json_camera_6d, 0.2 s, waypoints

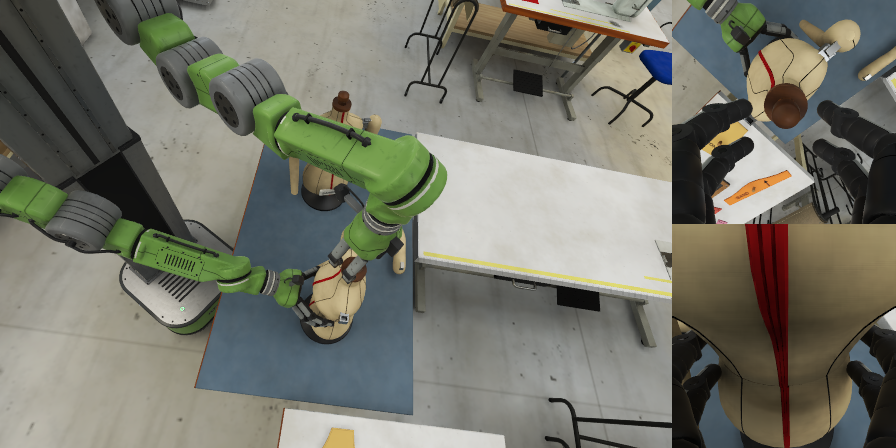R -19 194 860, 86 31 39, -9 87 -48, 118, tips 18 -68 147, 18 67 146, -18 64 146, -18 -65 146. L 43 61 609, -15 47 87, 74 -53 41, 52, tips 19 34 147, 18 -34 146, -18 -34 147, -18 34 146. Base. Camera 1049, 15 -47 -87
{"right": {"position": [-0.019, 0.194, 0.860], "rotation": [0.493, -0.379, -0.783, -0.093, 0.871, -0.481], "gripper": 0.118, "thumb": [0.018, -0.068, 0.147], "index": [0.018, 0.067, 0.146], "middle": [-0.018, 0.064, 0.146], "ring": [-0.018, -0.065, 0.146]}, "left": {"position": [0.043, 0.061, 0.609], "rotation": [-0.650, -0.712, 0.267, 0.744, -0.525, 0.412], "gripper": 0.052, "thumb": [0.019, 0.034, 0.147], "index": [0.018, -0.034, 0.146], "middle": [-0.018, -0.034, 0.147], "ring": [-0.018, 0.034, 0.146]}, "base": [0.000, 0.000, 0.000]}

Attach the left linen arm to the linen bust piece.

{"right": {"position": [-0.018, 0.193, 0.861], "rotation": [0.494, -0.379, -0.782, -0.093, 0.872, -0.481], "gripper": 0.122, "thumb": [0.018, -0.071, 0.147], "index": [0.018, 0.068, 0.147], "middle": [-0.018, 0.065, 0.147], "ring": [-0.018, -0.067, 0.147]}, "left": {"position": [0.043, 0.061, 0.610], "rotation": [-0.650, -0.712, 0.267, 0.745, -0.525, 0.412], "gripper": 0.052, "thumb": [0.019, 0.034, 0.147], "index": [0.018, -0.035, 0.146], "middle": [-0.018, -0.034, 0.147], "ring": [-0.018, 0.035, 0.146]}, "base": [0.000, 0.000, 0.000]}
